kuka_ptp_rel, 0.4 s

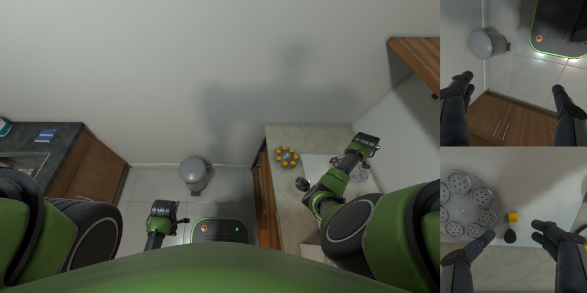R joints 45 24 74 -21 -67 -144, 468 -655 907, -1 5 -100, -21 98 5, 60, tips 0 -39 145, 12 37 147, -12 38 147. L joints -3 -44 125 0 -105 9, 173 230 833, 28 9 -96, -96 -6 -28, 126, tips 0 75 145, 12 -74 147, -12 -74 147. Torso joints 713. Base. Camera 98 0 1702, 50 1 -87, 3 -100 0

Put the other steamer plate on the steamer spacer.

R: PTP_REL {A1 5.03, A2 8.54, A3 -13.76, A4 1.43, A5 8.41, A6 -3.64}
R: GRIP(60.1)
L: PTP_REL {A1 0.05, A2 0.00, A3 0.01, A4 -0.02, A5 0.00, A6 -0.05}
